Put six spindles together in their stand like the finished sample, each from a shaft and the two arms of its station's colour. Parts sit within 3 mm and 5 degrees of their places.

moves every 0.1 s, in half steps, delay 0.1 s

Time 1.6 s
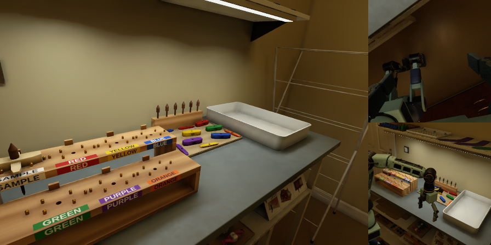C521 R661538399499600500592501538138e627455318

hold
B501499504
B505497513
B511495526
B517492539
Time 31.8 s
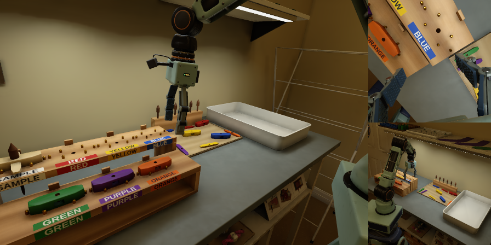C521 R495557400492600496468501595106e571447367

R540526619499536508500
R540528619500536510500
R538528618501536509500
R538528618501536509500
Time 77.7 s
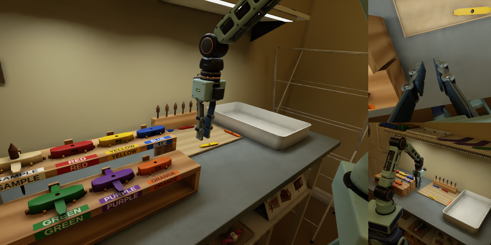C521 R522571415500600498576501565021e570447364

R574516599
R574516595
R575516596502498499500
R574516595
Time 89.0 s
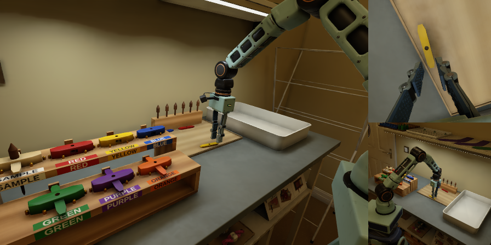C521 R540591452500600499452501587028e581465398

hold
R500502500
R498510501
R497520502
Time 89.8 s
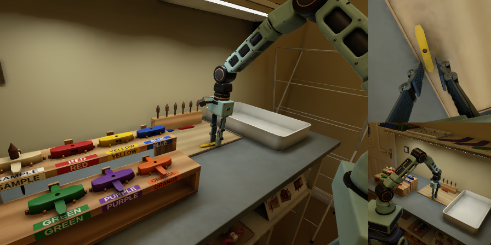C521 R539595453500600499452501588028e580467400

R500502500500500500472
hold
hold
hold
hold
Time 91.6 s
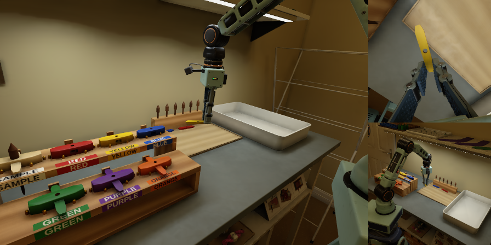C521 R521561429501600500491500600015e577449375

R423470400498540501500
R423474397497540500500
R421476397499542498500
R422478399500542500500
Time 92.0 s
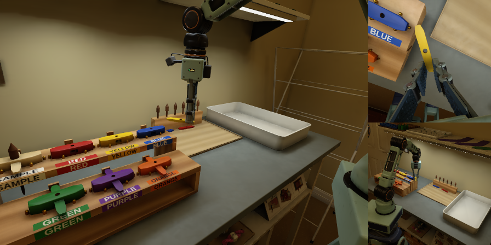C521 R507555410501600500518500598015e571446364

R422482399498542501500
R421486397498542501500
R419494395498542501500
R422506399498540501500
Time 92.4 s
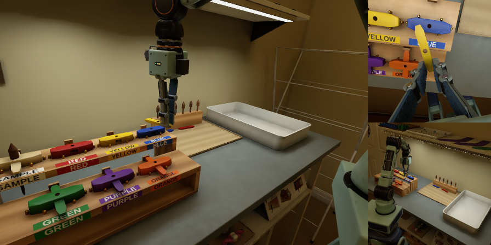C521 R488550384502600499551500586015e563448357

R432526413498536501500
R445544431498532501500
R468548459498526501500
R487542482498518501500
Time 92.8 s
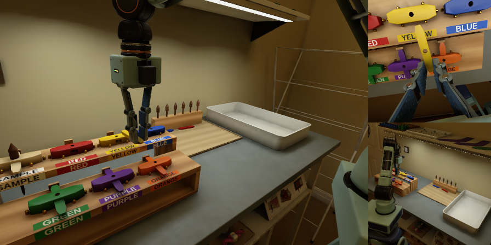C521 R473555365503600498573499568015e552453351

R498524497
R500508500
hold
hold
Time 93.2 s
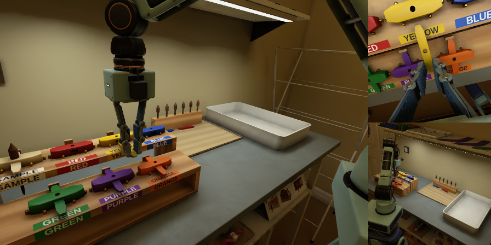C521 R471561362502600497578500562015e549455351

R496504505501500502500
R491506509504500502500
R489506513504500502500
R489504515
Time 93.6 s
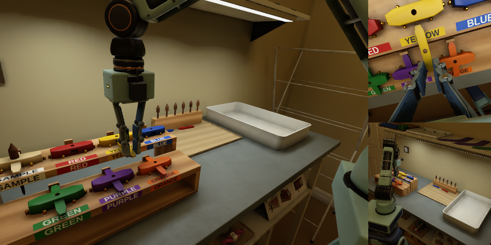C521 R470562364501600499578500562015e549455350

R491502514
R493500510
R495498506
R495500506
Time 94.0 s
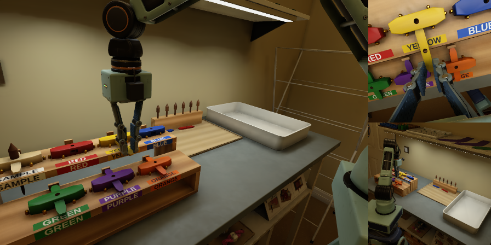C521 R468562366501600499578500562015e547457351

R495500506
R494500509
R486500518
R478502528
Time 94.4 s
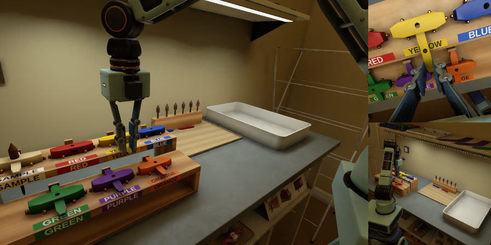C521 R467562367501600499578500562015e546458352

R476500532
R475500530
R480500524
R486500518
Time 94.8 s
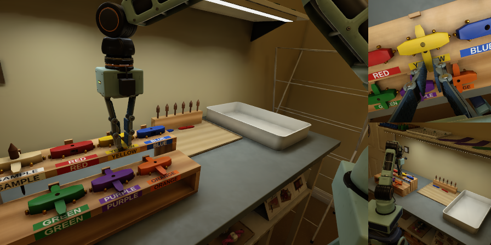C521 R461562375501600499578500562015e542463355

R494500509
R497500502
hold
hold
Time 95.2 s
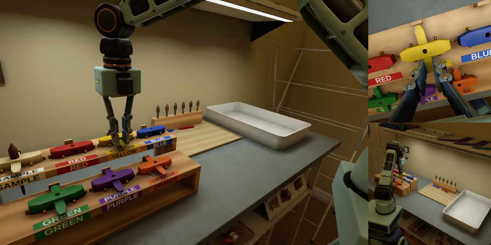C521 R460562376501600499578500562015e541465356

R500500500500500500510
R500500500500500500509
hold
hold
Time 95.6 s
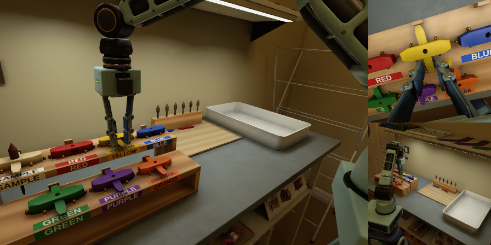C521 R460562376501600499578500562024e541465356

R501496502
R504478505
R508460514500500500540
R520456545501502502540
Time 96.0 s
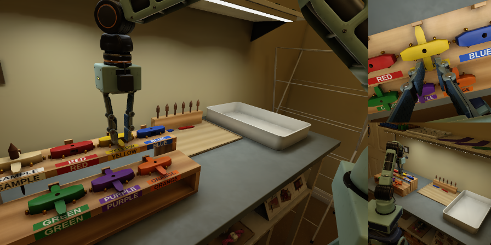C521 R460559377501600500578500562024e541464356

R533466577502502503540
R544480602502502503540
R549496612504504502540
R550506617504504502540
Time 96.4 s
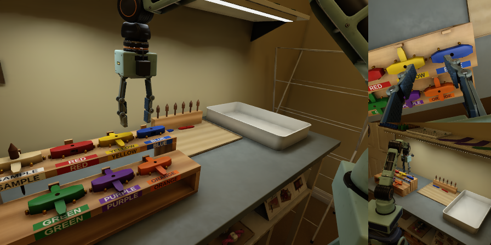C521 R468553395498600501579501561068e547460361

R552512616504504502531
R552518616e522510551
R549520612504502502500e520516552
R550520617505504504500
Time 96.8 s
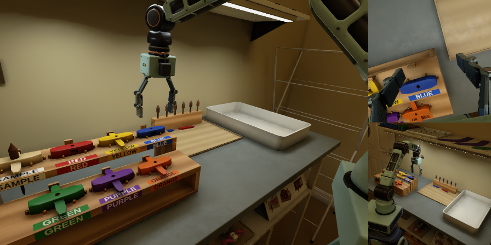C521 R479556420497600503581501559106e552461371

R550518617505504504500
R549520615504504502500
R549522615504504502500
R549526612505502504500
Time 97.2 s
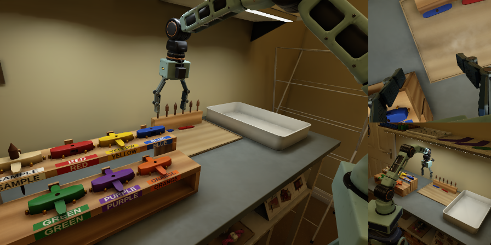C521 R490561446495600506582501557106e556466382

R549528612507502503500
R548536611506504501500
R546544608504504502500
R544558602505504504500
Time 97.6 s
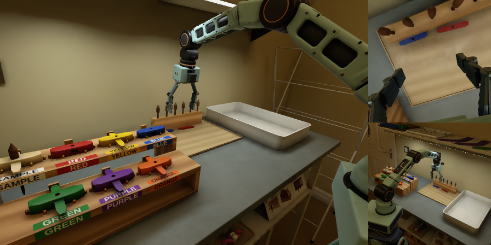C521 R501568471493599509584500555106e559477395

R540568592507504503500
R530576572507502503500
R518576549505502504500
R508562524
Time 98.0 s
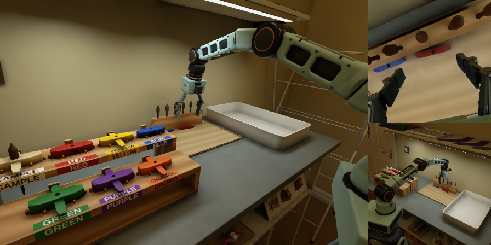C521 R509583489491599512585501553106e561493406

R501542509
R498520501
hold
hold
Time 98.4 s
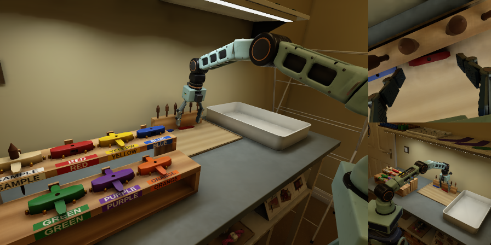C521 R510591491491599513585501553106e561500409

R499500498
hold
hold
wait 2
R498510501
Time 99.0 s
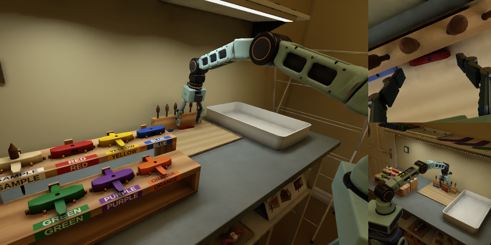C521 R509591491491599513585501553106e561499409

R498518504
R496520505
R498518504
R498520501
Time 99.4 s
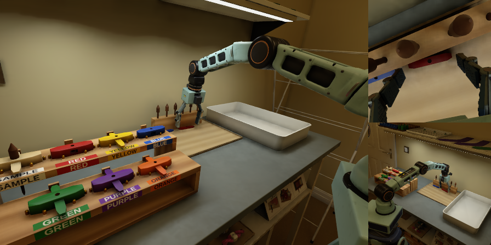C521 R509594491491599513585501553106e560502409

R500518503501500502500
R500512500
hold
hold
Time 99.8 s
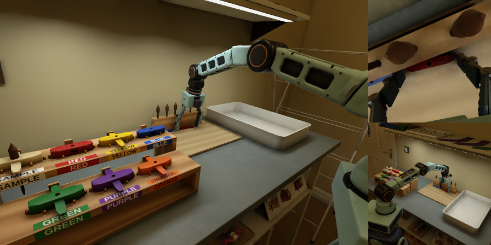C521 R509598492490599514585501553106e560504410

R500500500500500500460
R500500500500500500460
R500500500500500500460
R499500498500500500460
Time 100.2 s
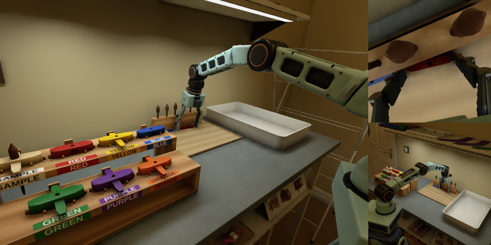C521 R509597492490599514585501553096e560504410

R500502500500500500490
R500502500500500500490
R500502500500500500490
hold
hold
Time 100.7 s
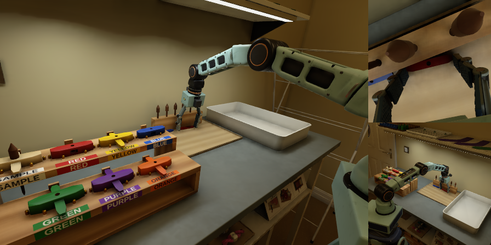C521 R509597492490599514585501553093e560503410

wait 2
R504488495
R509478489
R523478474
R538490453
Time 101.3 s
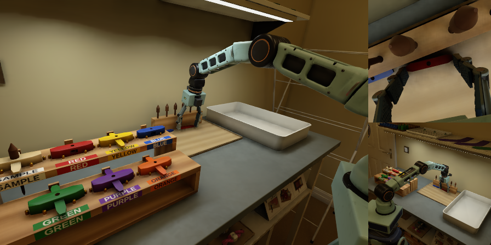C521 R510595490490599514585501553093e561499409

R545502446
R543510447497500500500
R532518459
R520518473
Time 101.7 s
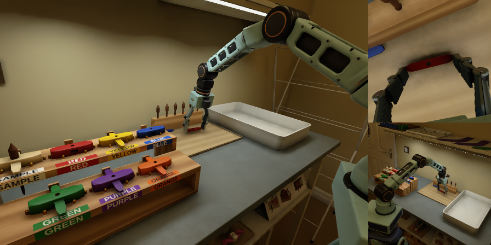C521 R519595480490598514585501553093e566483404

R511510487
hold
hold
hold
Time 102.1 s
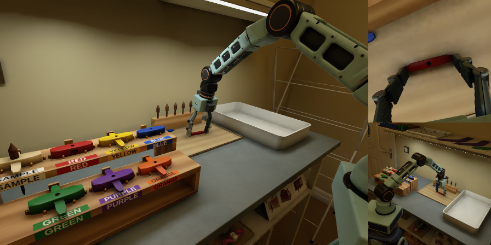C521 R522597476490599513585501553093e567480403

hold
hold
R500502500500500500510
hold
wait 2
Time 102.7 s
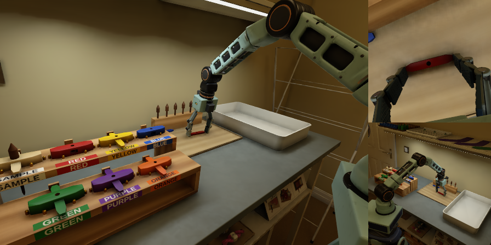C521 R522597476490599513585501553100e567480403

R500492500500498500500
R500478500500494500500
R501472502499484498500
R501480502498466497500
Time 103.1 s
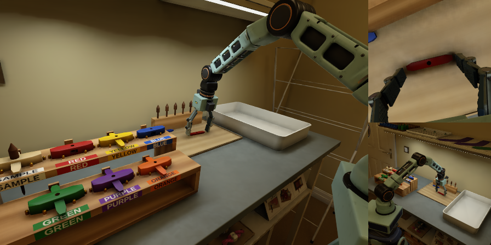C521 R522595476490599513584501554103e568479403

R502488503498454497500
R504490505496448495500
R506488505496448495460
R507492507496448495460
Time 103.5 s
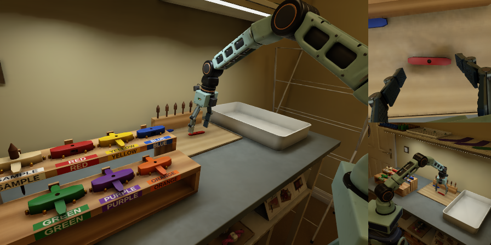C521 R522591477489599508563500578103e571480405

R509494509496448495460
R507496510498448494460
R509496509498448494460
R509496509499446496460
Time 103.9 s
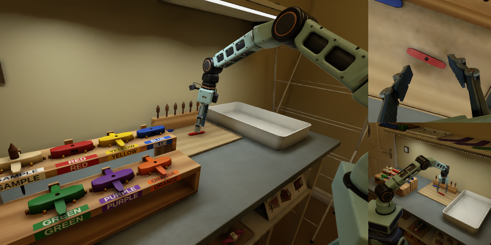C521 R524590478491600502528501596069e574485409

R510500510501446494473
R510500510501448494500
R507502510501448494500
R510502510501446494500
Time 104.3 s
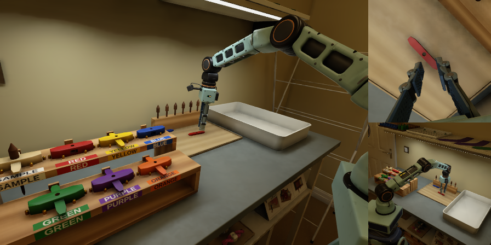C521 R526590480495600499487501599028e575489412

R507506507501452494500
R504508505502460496500
R500506503502470496500
R500502500
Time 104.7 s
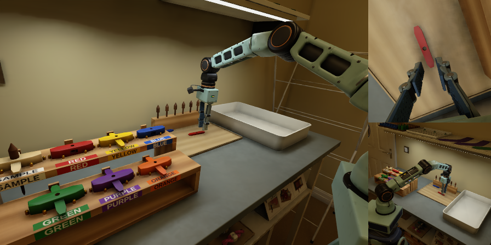C521 R527591482499600498452501588028e575493413

hold
R500500500
hold
R500506500
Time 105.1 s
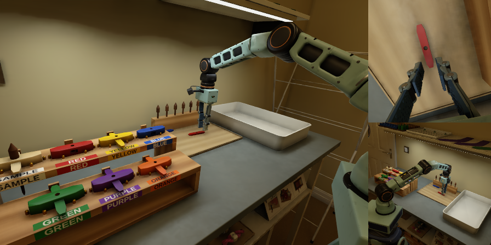C521 R527591482500600499447501585028e574493413

R499516498
R499524498
R499524498
R500518500
